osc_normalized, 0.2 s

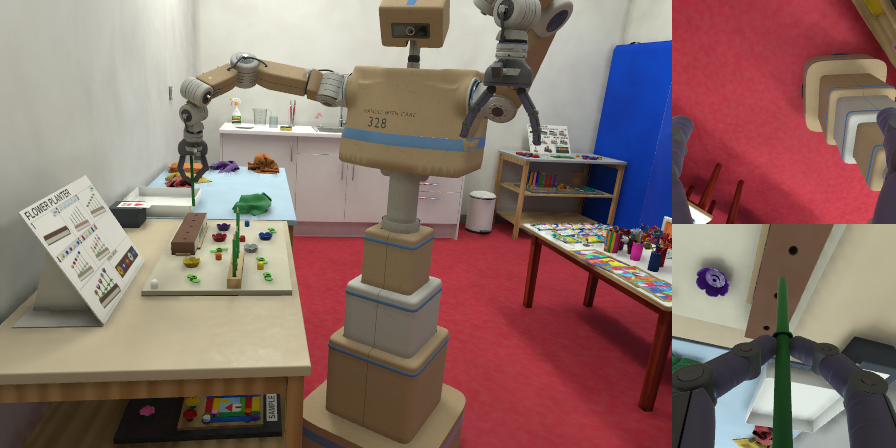R 314 -636 223, -19 -27 -94, 82 -57 0, 6, tips 0 -12 146, 0 10 146. L 416 379 475, 0 0 -100, 0 -100 0, 126, tips 0 75 146, 0 -74 147. Base. Camera 1490 641 562, -83 -49 -27, -53 85 5

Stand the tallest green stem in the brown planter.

[-0.229, -0.245, -0.036, -0.005, 0.002, -0.159, 1.00, 0.000, 0.000, 0.000, 0.000, 0.000, 0.000, -0.001, -0.004, 0.001, 0.000, 0.000, 0.000, -1.00, 0.000, 0.000, 0.000, 0.000, 0.000, 0.000, 0.000, 0.000, 0.000]
